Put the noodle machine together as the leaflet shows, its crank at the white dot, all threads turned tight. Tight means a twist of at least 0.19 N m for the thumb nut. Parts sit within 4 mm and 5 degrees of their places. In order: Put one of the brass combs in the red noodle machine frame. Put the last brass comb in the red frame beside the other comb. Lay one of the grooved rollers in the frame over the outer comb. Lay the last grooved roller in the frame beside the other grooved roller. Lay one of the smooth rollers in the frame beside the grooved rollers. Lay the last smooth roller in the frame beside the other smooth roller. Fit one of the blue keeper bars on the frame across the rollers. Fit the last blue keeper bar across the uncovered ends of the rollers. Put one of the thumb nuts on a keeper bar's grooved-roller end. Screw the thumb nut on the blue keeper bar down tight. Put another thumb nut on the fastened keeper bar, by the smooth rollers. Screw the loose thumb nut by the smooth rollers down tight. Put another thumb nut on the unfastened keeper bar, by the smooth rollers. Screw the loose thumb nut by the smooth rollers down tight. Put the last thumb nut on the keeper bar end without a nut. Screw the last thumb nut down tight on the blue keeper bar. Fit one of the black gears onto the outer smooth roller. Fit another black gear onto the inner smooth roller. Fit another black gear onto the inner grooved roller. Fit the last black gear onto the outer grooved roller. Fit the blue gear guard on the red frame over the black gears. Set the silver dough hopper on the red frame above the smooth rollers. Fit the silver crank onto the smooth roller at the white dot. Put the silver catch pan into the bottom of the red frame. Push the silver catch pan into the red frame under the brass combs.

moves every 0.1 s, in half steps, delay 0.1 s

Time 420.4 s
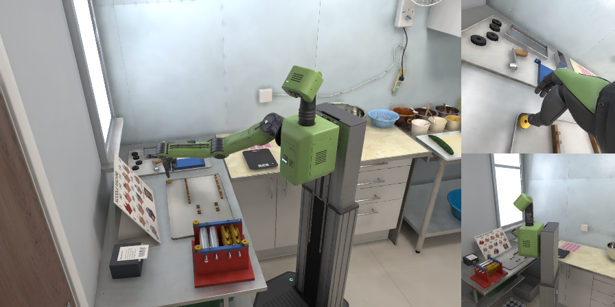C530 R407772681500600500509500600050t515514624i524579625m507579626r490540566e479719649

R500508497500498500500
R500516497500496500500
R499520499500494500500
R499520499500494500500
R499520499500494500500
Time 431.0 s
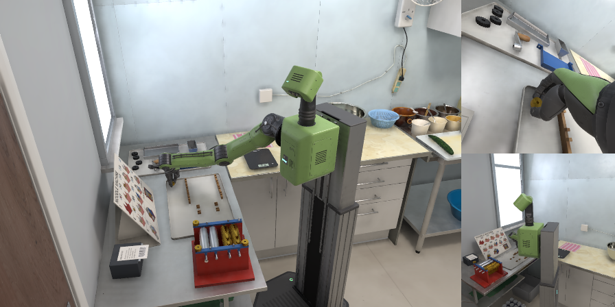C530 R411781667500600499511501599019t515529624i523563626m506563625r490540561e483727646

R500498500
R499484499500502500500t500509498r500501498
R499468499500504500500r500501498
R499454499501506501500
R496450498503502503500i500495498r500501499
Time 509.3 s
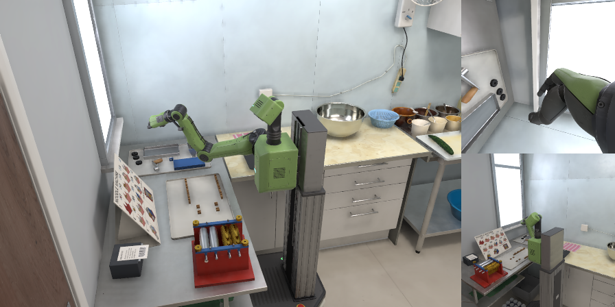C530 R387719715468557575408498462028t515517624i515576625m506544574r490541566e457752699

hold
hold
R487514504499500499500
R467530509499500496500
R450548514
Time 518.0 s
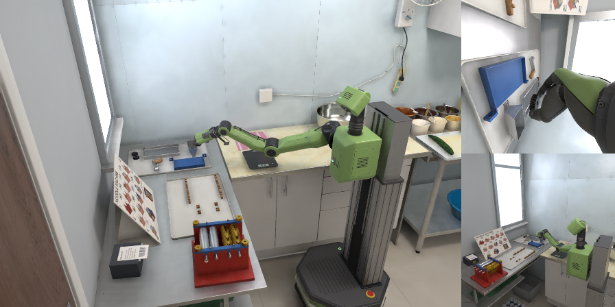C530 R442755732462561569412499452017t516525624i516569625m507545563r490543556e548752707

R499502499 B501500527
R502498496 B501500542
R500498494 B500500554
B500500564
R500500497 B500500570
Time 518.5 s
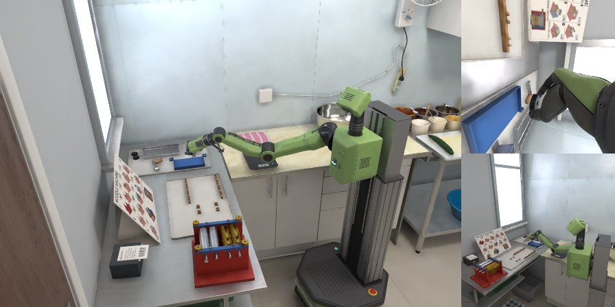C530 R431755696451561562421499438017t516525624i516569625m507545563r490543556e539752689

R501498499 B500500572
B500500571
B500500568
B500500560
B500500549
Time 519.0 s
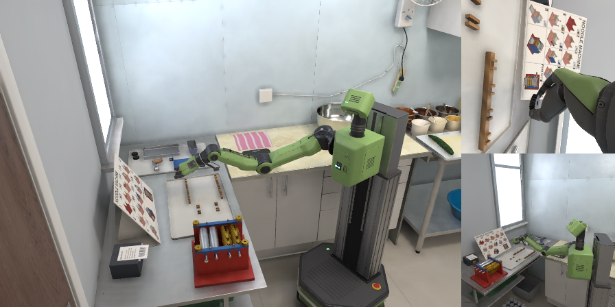C530 R426755638436561547440499420017t516525624i516569625m507545563r490543556e532752659

B500500536
R500498503 B500500522
hold
R500500503
hold
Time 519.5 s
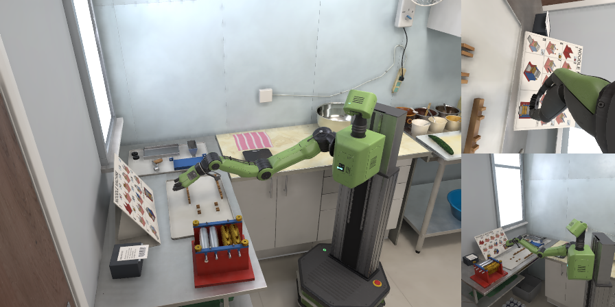C530 R427755622433561543446499416017t516525624i516569625m507545563r490543556e532752651

hold
hold
R508500479486502505500
R516502458471504510500
R528504436456502514500
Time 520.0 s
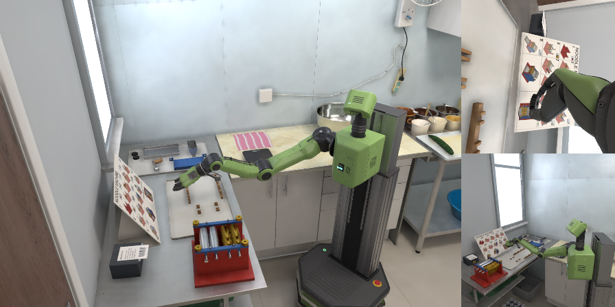C530 R429756618432563537445489418017t516525624i516569625m507545563r490543556e533755651

R538504421441502516500
R551506414433498513500
R560504414430494510500
R565502417428490507500
R569502422426486503500
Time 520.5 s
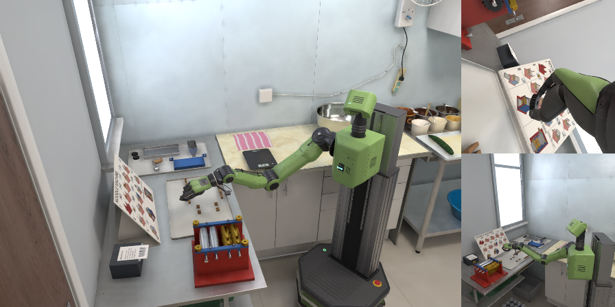C530 R442757594424565495450438440017t516525624i516569625m507545563r490543556e543772651

R573502426428484496500
R579502429430482492500
R582502429430478489500
R582504429433476486500t501519494
R570502426445478485500
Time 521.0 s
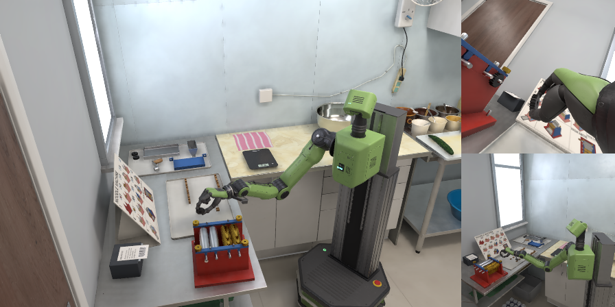C530 R463756573435550443451415481017t516525624i516569625m507545563r490543556e556785649

R556502423459482486500
R535500432478488491500
R519502450493494496500
R508500473
hold
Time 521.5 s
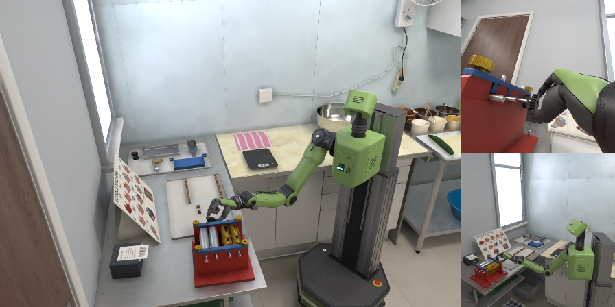C530 R472757558444542428446416493017t516525624i516569625m507545563r490543556e562786640

R501500499
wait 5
R500500500
hold
hold
R499500496
R499500490500500503500
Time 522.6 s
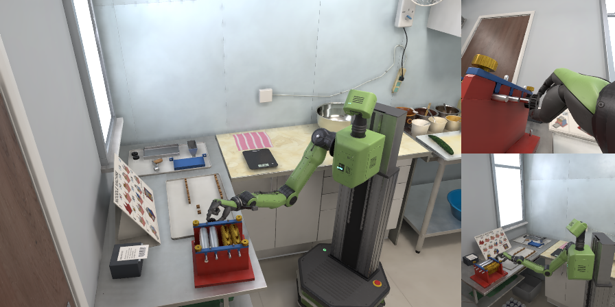C530 R472757557444542428446416493017t516525624i516569625m507545563r490543556e562785639

R502498487
R502498487
R502498487500500500500
R502500487
R503500492500500500500
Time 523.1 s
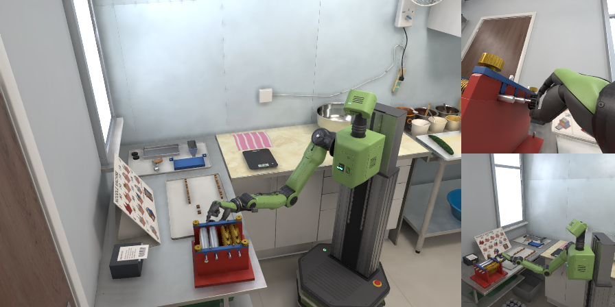C530 R472757554444541428447415492017t516525624i516569625m507545563r490543556e562784637

hold
hold
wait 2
R500500494500500500500
R502500487
R502500485
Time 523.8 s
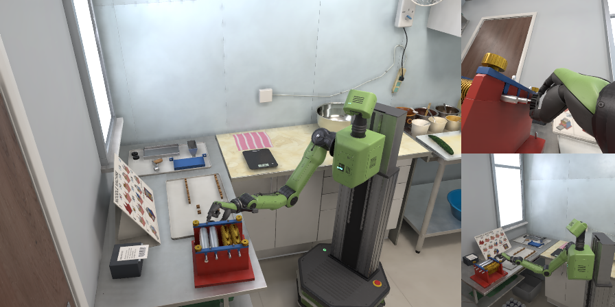C530 R473757553445541428447415492017t516525624i516569625m507545563r490543556e562784635

R502500485500500500500
hold
R502500496500500500500
hold
hold
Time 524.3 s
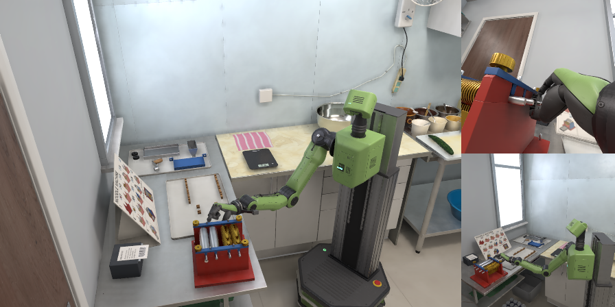C530 R473757550445541427448415491017t516525624i516569625m507545563r490543556e562783634

Rt501514497i501486497
Rt500505499i500495499
Rt500499500i500501500
Rt500498500i501502500
Rt500497500i501503500
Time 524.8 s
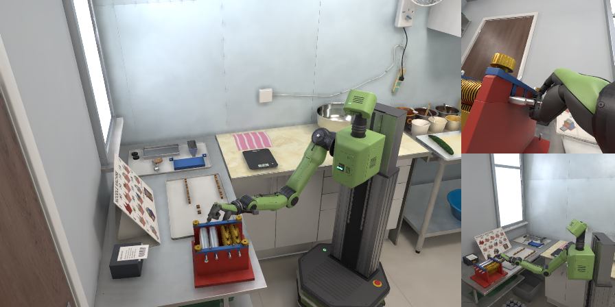C530 R473757550445541427448415491021t516523624i516572625m507545563r490543556e562783634

hold
Rt500498500
R500498500
R499498501
R498498510i499502500
R498500521500502500500t500499500i499501500m500500501r500500501
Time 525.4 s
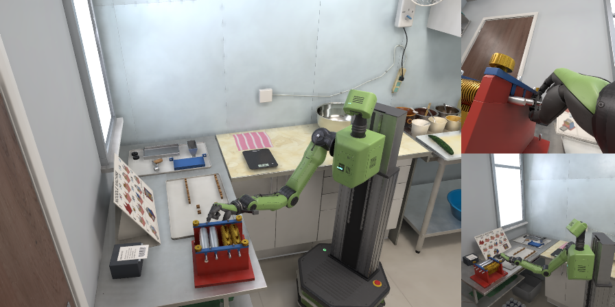C530 R473757551445541428448415492023t516521624i516573625m507545563r490543556e562783634

R496500525t500498500m500499505r500498505
R496500523500502500500m500498507r500498506
R498500513m500498508r500498506
Ri500501500m500500506r500499505
R500500500m500501504
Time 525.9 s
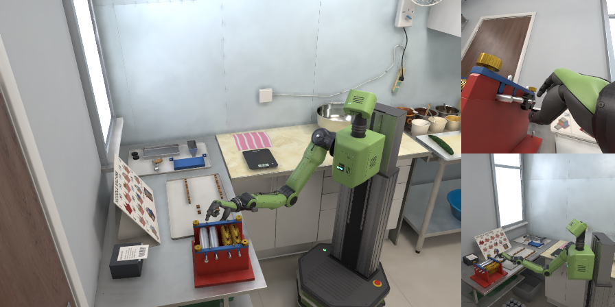C530 R472757555444541428447415492024t515519624i515574625m507543572r490540564e562785638

Rr500500502
R497500503501500499500t500495500i500505500
R481502515504504496500t500487500i500513500
R462502527509506492500t500479500i500521500
R442504543513510485500t500482500i500517500m500500501
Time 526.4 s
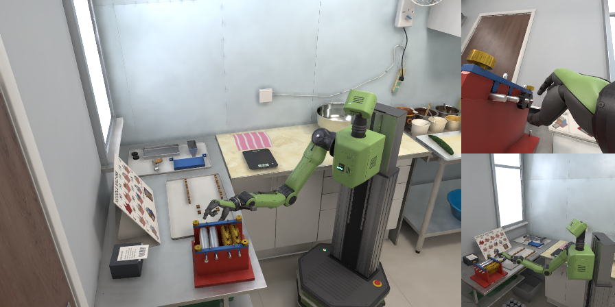C530 R468757559444546431444417491043t515507624i515587625m507544574r490540566e559783639

R426506558518516478500
R418506568518520472500
R417506575517522471500
R421504582515524469500
R425504589514526465500
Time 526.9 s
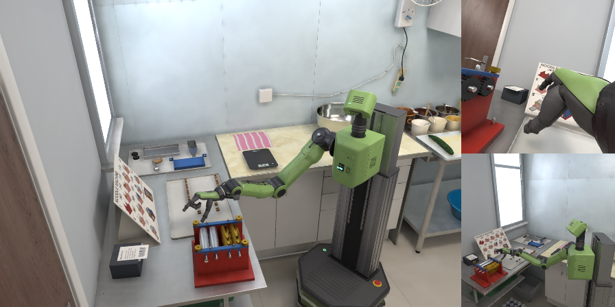C530 R447760577448568449424435491059t515496624i515597625m507544574r490540566e546772645

R433502595511528462500
R439502601508530462500
R445500606506532462500
R454500609503534462500
R465498612500534462500
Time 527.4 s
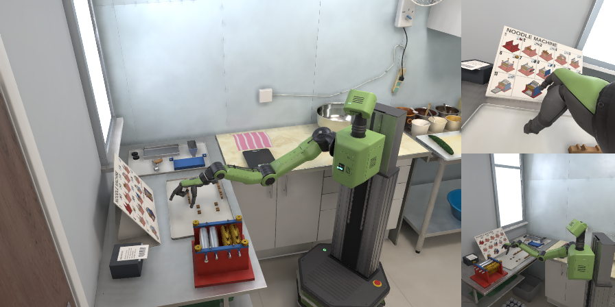C530 R432762604464587467407466513059t515496624i515597625m507544574r490540566e534756649

R473496615498536463500
R481494611497534465500
R489496603495532469500
R497496582497526476500
R502498558496518484500
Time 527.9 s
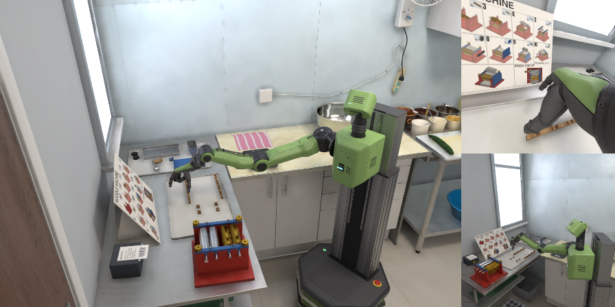C530 R428761632483594471409496541059t515496624i515597625m507544574r490540566e527740656

R503498530497510491500
R501500510
hold
hold
hold
B500500494
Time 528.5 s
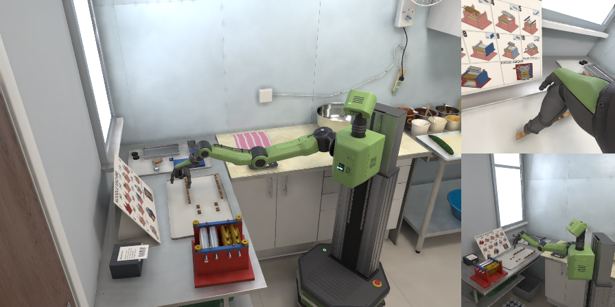C530 R428761636485594470411500545059t515496624i515597625m507544574r490540566e526738657

B500500484
B500500471
R501500504 B500500460
R500500506 B500500450
R500498503500500500500 B500500441
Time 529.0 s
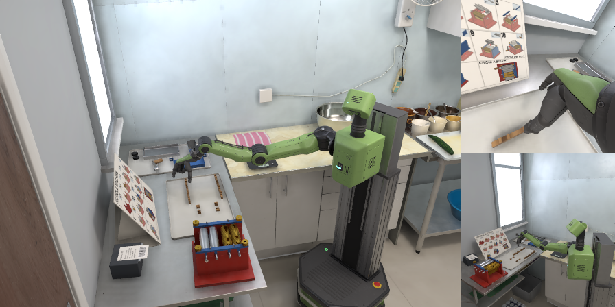C530 R428761657483595472416500554059t515496624i515597625m507544574r490540566e528739672

B500500434
R501498501 B500500428
B500500424
B500500422
R500500500 B500500422
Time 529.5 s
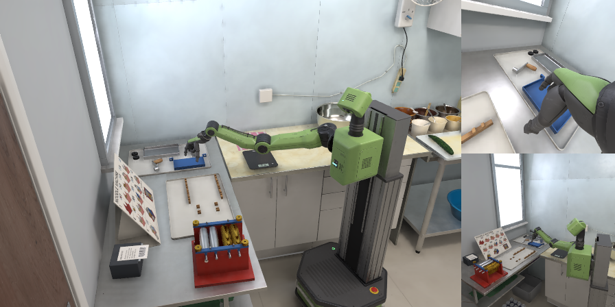C530 R439761715476595478433500574059t515496624i515597625m507544574r490540566e539738704

B500500423
B500500426
B500500431
B500500438
R500500497 B500500447
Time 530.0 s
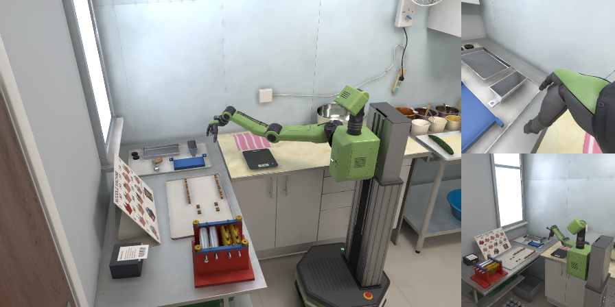C530 R465761771471595485455500589059t515496624i515597625m507544574r490540566e558738732

B500500457
R499500496 B500500467
B500500478
B500500490
R499500496 B504500499
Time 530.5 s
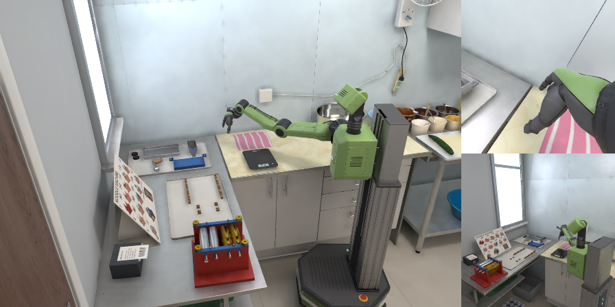C530 R482761794469594489467500594059t515496624i515597625m507544574r490540566e568738741

B511500505
B521500508
B531500511
B540501514
B548501517
